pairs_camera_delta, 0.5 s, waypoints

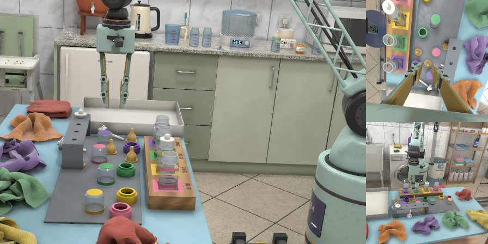R -225 -72 1718, -6 95 30, -99 -3 -11, 34. Base. Camera 683, 8 -95 -31

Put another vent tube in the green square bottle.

position x=-136 y=-13 z=+131 rotation rx=+0.8 ry=+0.6 rz=+1.4 | base forward=+0 left=+0 turn_left=+0.0
